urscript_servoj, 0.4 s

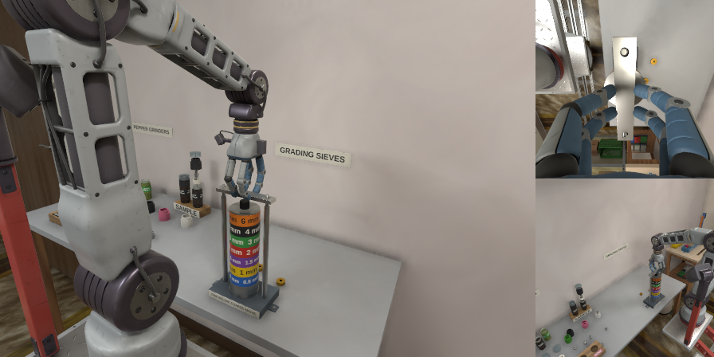R joints 3 -9 122 0 67 -4, 606 -17 322, -1 0 -100, 100 2 -1, 23, tips 19 -18 146, 18 20 146, -18 20 146, -18 -19 146. Torso joints 430. Base. Camera 6 -414 599, 83 46 -32, 49 -87 3
servoj([0.0526, -0.1553, 2.1311, 0.0010, 1.1745, -0.0732])
rq_move(209)
set_thumb([0.019, -0.018, 0.146])
set_index([0.018, 0.020, 0.146])
set_middle([-0.018, 0.020, 0.146])
set_ring([-0.018, -0.019, 0.146])
set_torso([0.430])
set_base([0.000, 0.000, 0.0000])

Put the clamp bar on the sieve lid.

servoj([0.0528, -0.1474, 2.1535, 0.0011, 1.1431, -0.0735])
rq_move(239)
set_thumb([0.018, -0.006, 0.142])
set_index([0.018, 0.004, 0.140])
set_middle([-0.018, 0.003, 0.140])
set_ring([-0.018, -0.003, 0.140])
